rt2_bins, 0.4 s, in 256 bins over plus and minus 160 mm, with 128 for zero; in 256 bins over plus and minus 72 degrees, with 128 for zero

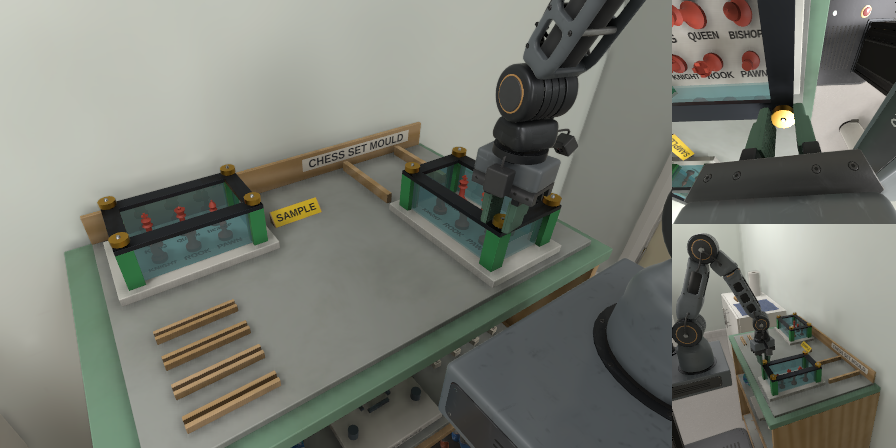R 335 -63 126, 0 1 -100, -99 -15 0, 25. Base. Camera 11 418 495, 70 -41 -58, -52 -85 -1

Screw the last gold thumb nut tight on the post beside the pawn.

0 128 128 128 128 128 43 197 128 128 128
